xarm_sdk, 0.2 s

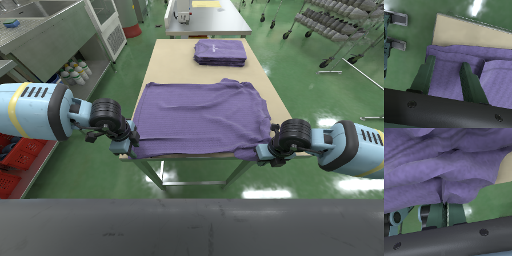R 377 -281 776, -1 0 -100, 4 -100 0, 5. L 415 228 814, -1 0 -100, 100 3 -1, 38. Base. Head 0 55. Camera 189 0 1290, 57 0 -82, 0 -100 0
right.set_servo_cartesian([377.0, -281.1, 775.7, -179.9, 0.3, 2.3])
right.set_gripper_position(38)
left.set_servo_cartesian([414.9, 227.6, 814.5, -179.6, 0.1, 91.8])
left.set_gripper_position(290)
base.move(0.0, 0.0, 0.0)
head.move(0.0, 55.0)

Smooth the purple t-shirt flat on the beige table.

right.set_servo_cartesian([377.9, -281.3, 775.6, -180.0, 0.3, 2.3])
right.set_gripper_position(0)
left.set_servo_cartesian([415.0, 227.6, 812.4, -179.4, 0.2, 91.7])
left.set_gripper_position(291)
